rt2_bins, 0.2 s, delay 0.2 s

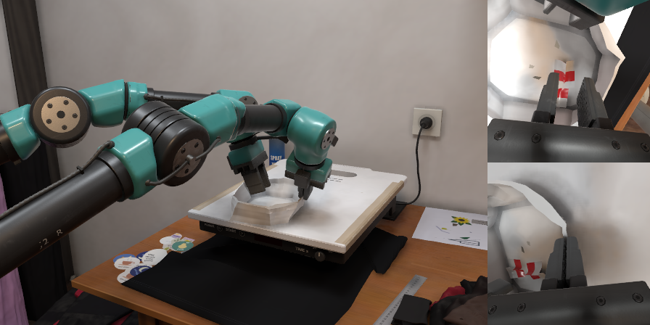R 902 -181 193, 33 33 -89, 31 -92 -23, 2. L 823 -102 210, 12 -32 -94, -94 -35 0, 26. Camera -8 -841 602, 70 66 -29, 68 -73 -3

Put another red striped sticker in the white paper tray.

0 128 128 128 128 128 128 243 127 128 128 128 128 128 185
